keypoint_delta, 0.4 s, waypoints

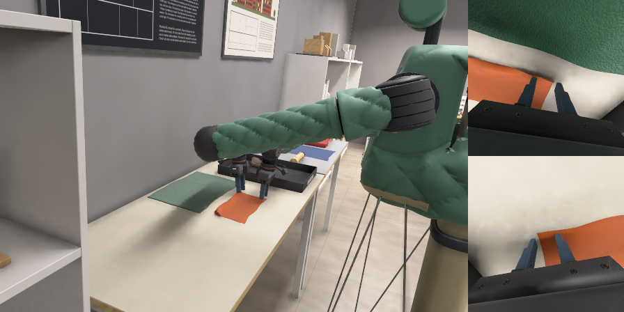R 182 595 1477, -5 100 -1, -39 -3 -92, 37. L 81 595 1529, 15 98 -10, 40 3 91, 37. Base. Camera 618, 2 28 96, 100 -8 0

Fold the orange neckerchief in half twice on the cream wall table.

R501512499499501501499501501 L501512499500501501500501501 B500500500
